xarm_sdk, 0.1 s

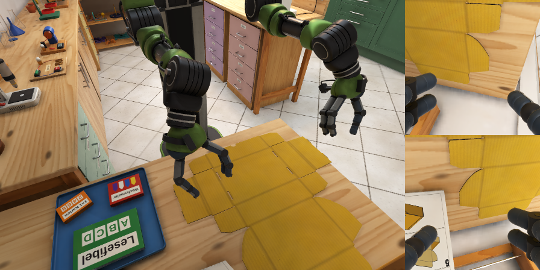R 738 -217 985, 48 27 -83, -12 96 23, 69, tips 0 -44 146, 12 42 147, -12 42 147. L 744 183 986, 48 -28 -83, 15 96 -24, 70, tips 0 44 145, 12 -43 147, -12 -43 147. Base. Camera 1006 -332 1407, -68 26 -69, 40 92 -5
right.set_servo_cartesian([738.3, -217.5, 985.2, 164.3, 29.9, 179.4])
right.set_gripper_position(468)
right.move_thumb(0.0, -44.0, 145.7)
right.move_index(11.5, 42.5, 146.9)
right.move_middle(-11.5, 42.5, 146.9)
left.set_servo_cartesian([743.9, 182.6, 985.5, -164.0, 30.0, 179.1])
left.set_gripper_position(469)
left.move_thumb(0.0, 43.6, 145.5)
left.move_index(11.5, -43.0, 146.7)
left.move_middle(-11.5, -43.0, 146.7)
base.move(0.0, 0.0, 0.0)

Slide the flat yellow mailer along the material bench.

right.set_servo_cartesian([738.4, -217.5, 956.4, 164.3, 29.9, 179.4])
right.move_thumb(0.0, -44.0, 145.8)
right.move_index(11.5, 42.9, 146.9)
right.move_middle(-11.5, 42.8, 146.9)
left.set_servo_cartesian([744.1, 182.5, 956.8, -164.0, 30.0, 179.1])
left.set_gripper_position(472)
left.move_thumb(0.0, 43.9, 145.5)
left.move_index(11.5, -43.4, 146.8)
left.move_middle(-11.5, -43.4, 146.8)
base.move(-0.2, 0.2, 0.0)
